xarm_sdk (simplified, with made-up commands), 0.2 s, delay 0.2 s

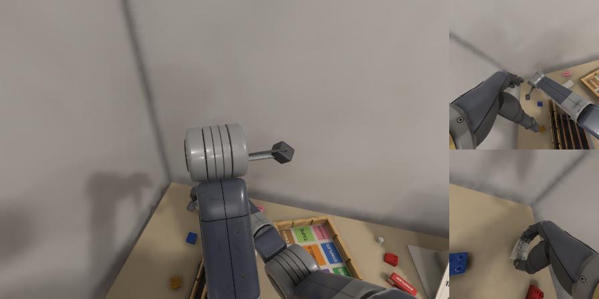R 634 0 32, 0 0 -100, 85 53 0, 43, tips 15 15 124, 24 73 125, 6 72 125, -10 41 58, -21 41 53. L 426 -48 381, 0 0 -100, -100 0 0, 96, tips 15 12 123, 21 -106 124, 4 -106 125, -13 -107 122, -28 -104 102. Base. Camera 118 -14 760, 75 -12 -65, -15 -99 0
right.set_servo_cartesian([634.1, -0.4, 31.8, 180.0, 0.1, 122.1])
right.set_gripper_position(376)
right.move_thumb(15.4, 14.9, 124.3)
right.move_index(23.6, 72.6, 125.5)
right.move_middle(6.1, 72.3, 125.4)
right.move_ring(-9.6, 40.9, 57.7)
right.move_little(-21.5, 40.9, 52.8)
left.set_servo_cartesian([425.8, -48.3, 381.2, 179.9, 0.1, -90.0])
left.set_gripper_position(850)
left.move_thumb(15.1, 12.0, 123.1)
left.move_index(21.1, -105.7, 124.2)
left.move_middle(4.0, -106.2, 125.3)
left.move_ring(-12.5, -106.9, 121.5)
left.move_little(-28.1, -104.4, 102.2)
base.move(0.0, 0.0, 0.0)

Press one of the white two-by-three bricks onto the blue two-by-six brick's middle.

right.set_servo_cartesian([612.9, -52.5, 62.5, 179.9, 0.0, 119.1])
right.set_gripper_position(245)
right.move_thumb(16.5, 32.3, 121.3)
right.move_index(22.6, 64.0, 123.1)
right.move_middle(6.4, 62.6, 122.5)
right.move_ring(-9.6, 41.9, 55.9)
right.move_little(-21.4, 41.5, 51.3)
base.move(-0.1, 0.0, 0.0)
